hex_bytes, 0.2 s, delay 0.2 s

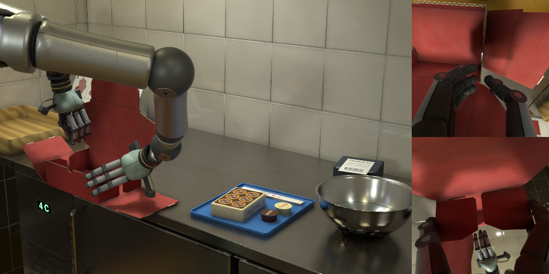R -240 585 1604, -61 58 54, -69 -7 -72, 126, tips 0 -89 137, 23 87 138, 0 100 130, -23 91 136. L -385 512 1769, 17 98 9, -74 7 67, 12, tips 0 16 145, 23 -14 145, 0 -13 146, -23 -14 146. Base. Camera 632, 0 28 96, 100 0 0

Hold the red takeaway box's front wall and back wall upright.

7F68078078008008000068007EF7F38008127F380080080080081C7FF8659BC7359D48427DCD86800800800800800800800800800800800800800800800
